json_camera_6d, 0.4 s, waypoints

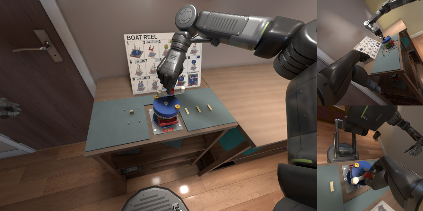R 49 -64 448, -3 65 76, -51 64 -58, 9, tips 13 30 124, 15 63 125, 7 44 64, -10 41 57, -21 40 52. L -415 60 293, 36 34 87, -70 71 1, 96, tips 15 12 123, 21 -106 124, 4 -106 125, -13 -107 122, -28 -104 102. Base. Head -13 40. Camera 462, 4 -66 -75
{"right": {"position": [0.049, -0.064, 0.448], "rotation": [0.862, 0.400, -0.310, -0.505, 0.643, -0.575], "gripper": 0.009, "thumb": [0.013, 0.030, 0.124], "index": [0.015, 0.063, 0.125], "middle": [0.007, 0.044, 0.064], "ring": [-0.010, 0.041, 0.057], "little": [-0.021, 0.040, 0.052]}, "left": {"position": [-0.415, 0.060, 0.293], "rotation": [0.613, 0.612, -0.500, -0.702, 0.713, 0.011], "gripper": 0.096, "thumb": [0.015, 0.012, 0.123], "index": [0.021, -0.106, 0.124], "middle": [0.004, -0.106, 0.125], "ring": [-0.013, -0.107, 0.122], "little": [-0.028, -0.104, 0.102]}, "base": [0.000, 0.000, 0.000], "head": [-0.227, 0.697]}

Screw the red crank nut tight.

{"right": {"position": [0.049, -0.063, 0.448], "rotation": [0.079, 0.754, -0.652, -0.996, 0.035, -0.080], "gripper": 0.000, "thumb": [0.017, 0.047, 0.119], "index": [0.018, 0.047, 0.120], "middle": [0.007, 0.045, 0.063], "ring": [-0.010, 0.041, 0.057], "little": [-0.021, 0.041, 0.051]}, "left": {"position": [-0.415, 0.060, 0.293], "rotation": [0.614, 0.612, -0.498, -0.702, 0.712, 0.011], "gripper": 0.096, "thumb": [0.015, 0.012, 0.123], "index": [0.021, -0.106, 0.124], "middle": [0.004, -0.106, 0.125], "ring": [-0.013, -0.107, 0.122], "little": [-0.028, -0.104, 0.102]}, "base": [0.000, 0.000, 0.000], "head": [-0.230, 0.697]}
